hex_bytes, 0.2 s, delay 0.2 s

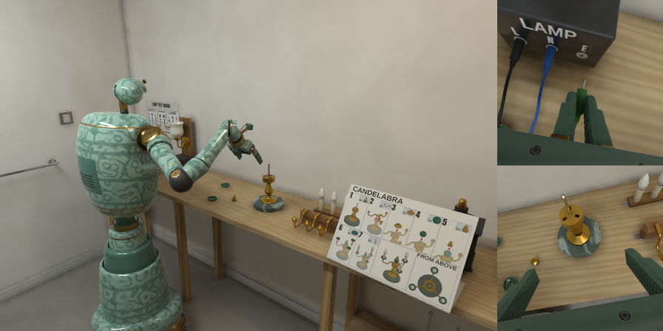R -2 420 1400, 39 77 50, 78 1 -62, 110. L -520 660 2047, 38 81 44, 77 -2 -64, 12. Base. Camera 726, 0 31 95, 100 1 0

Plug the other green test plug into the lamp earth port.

8008008008008008000008077F7818800800800FFF800800800
